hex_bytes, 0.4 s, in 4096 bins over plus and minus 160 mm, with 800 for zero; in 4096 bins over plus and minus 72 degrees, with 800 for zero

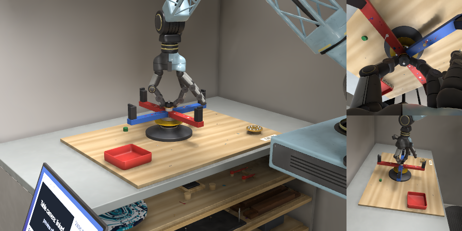R -13 426 1557, -1 100 0, 100 1 1, 23, tips 0 -25 175, 30 118 163, 0 21 177, -30 118 163. Camera 559, 0 29 96, 100 0 0

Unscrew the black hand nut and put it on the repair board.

8007FF8007FB7FC60BF1F80079084680078185680088A87F800781856
